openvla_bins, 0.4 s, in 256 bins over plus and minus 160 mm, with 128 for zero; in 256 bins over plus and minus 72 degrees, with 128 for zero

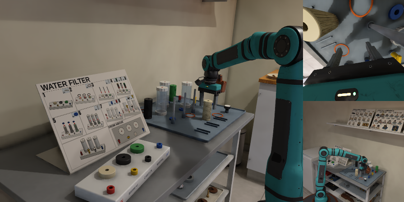R 302 23 1401, -3 96 28, -71 -22 67, 72. Camera 461, 4 -96 -28

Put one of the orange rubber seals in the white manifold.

159 133 116 128 128 128 167
